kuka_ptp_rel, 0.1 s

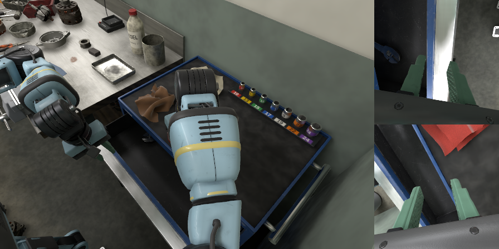R joints 102 30 -76 84 90 -97 -20, 530 -145 281, 2 10 -99, 96 -27 -1, 41. L joints 91 25 -86 126 64 -94 -3, 359 47 178, 26 -6 -96, -94 19 -27, 32. Torso joints 496. Base. Camera 298 -381 761, 44 45 -78, 73 -69 1

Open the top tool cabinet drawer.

L: PTP_REL {A1 -0.19, A2 -0.16, A3 0.86, A4 -2.82, A5 2.21, A6 0.22, A7 -0.98}
L: GRIP(20.8)
